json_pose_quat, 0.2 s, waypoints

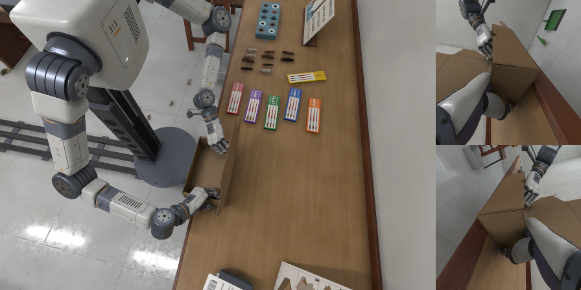R 435 -352 822, 62 7 -78, 6 99 14, 7, tips 15 34 124, 20 55 124, 4 57 125, -13 58 122, -28 62 109. L 445 -120 822, 62 -10 -78, -1 99 -14, 5, tips 13 -36 123, 21 -55 123, 4 -57 124, -13 -59 121, -28 -62 109. Base. Camera 518 -500 1676, -11 41 -90, 98 20 -3
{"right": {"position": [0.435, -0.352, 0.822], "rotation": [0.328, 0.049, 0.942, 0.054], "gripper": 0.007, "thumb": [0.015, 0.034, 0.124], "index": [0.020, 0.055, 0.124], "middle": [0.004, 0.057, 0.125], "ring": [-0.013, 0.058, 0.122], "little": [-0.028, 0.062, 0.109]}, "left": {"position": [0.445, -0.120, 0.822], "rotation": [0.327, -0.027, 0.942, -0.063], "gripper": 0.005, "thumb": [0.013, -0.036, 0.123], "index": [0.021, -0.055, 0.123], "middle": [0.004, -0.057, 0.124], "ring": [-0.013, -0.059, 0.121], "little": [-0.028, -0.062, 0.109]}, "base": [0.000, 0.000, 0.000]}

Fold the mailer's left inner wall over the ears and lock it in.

{"right": {"position": [0.441, -0.352, 0.825], "rotation": [0.342, 0.047, 0.937, 0.059], "gripper": 0.000, "thumb": [0.016, 0.043, 0.121], "index": [0.021, 0.054, 0.123], "middle": [0.004, 0.055, 0.124], "ring": [-0.012, 0.057, 0.121]}, "left": {"position": [0.453, -0.121, 0.823], "rotation": [0.342, -0.025, 0.937, -0.063], "gripper": 0.000, "thumb": [0.018, -0.062, 0.111], "index": [0.020, -0.046, 0.120], "middle": [0.004, -0.051, 0.121], "ring": [-0.012, -0.057, 0.120], "little": [-0.028, -0.060, 0.109]}}
